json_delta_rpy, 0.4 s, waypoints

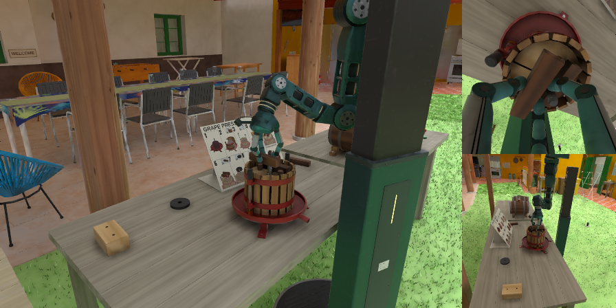R 142 275 244, 3 -8 -100, 35 -93 8, 32, tips 0 -30 153, 19 11 152, -19 11 152. Base. Camera -746 808 619, 86 -39 -34, -42 -91 -1

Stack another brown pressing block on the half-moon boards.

{"arm": {"position": {"x": -0.9, "y": 0.9, "z": -18.0}, "rotation": {"roll": 0.4, "pitch": -0.2, "yaw": 0.5}, "grip": 0.12, "thumb": {"thumb_x": 0.0, "thumb_y": 6.8, "thumb_z": -2.0}, "index": {"index_x": -0.9, "index_y": -3.9, "index_z": -1.0}, "middle": {"middle_x": 1.1, "middle_y": -4.1, "middle_z": -1.1}}}
